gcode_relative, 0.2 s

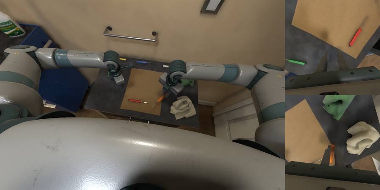R 423 -96 838, 0 0 -100, -62 -79 0, 14. L 443 209 826, 0 0 -100, -82 -58 0, 32. Base. Camera 115 10 1471, 41 6 -91, 15 -99 0

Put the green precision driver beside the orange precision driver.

T1 G91 G1 X-4.4 Y11.1 Z-1.4 A0.0 B-0.4 C-7.5 S9.0
T2 G91 G1 X14.3 Y18.4 Z0.7 A-0.1 B-0.1 C7.9 S31.5
